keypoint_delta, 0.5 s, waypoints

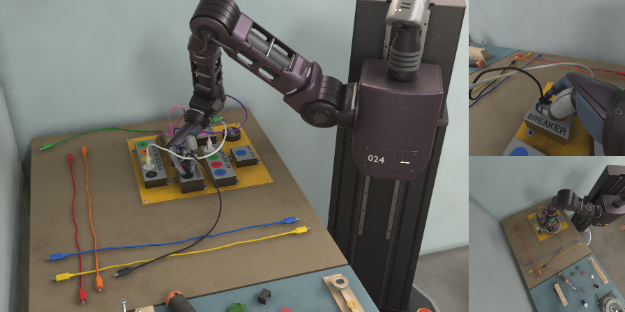R -120 781 1138, 21 76 -61, -94 -1 -33, 0, tips 13 31 103, 15 49 105, 5 38 52, -8 36 47, -18 35 43. Base. Camera 829, -1 55 84, 100 1 0

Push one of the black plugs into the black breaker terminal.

R521504504460502487458502498t504531483i505470481m500500500r500499500l501499500 B500500500
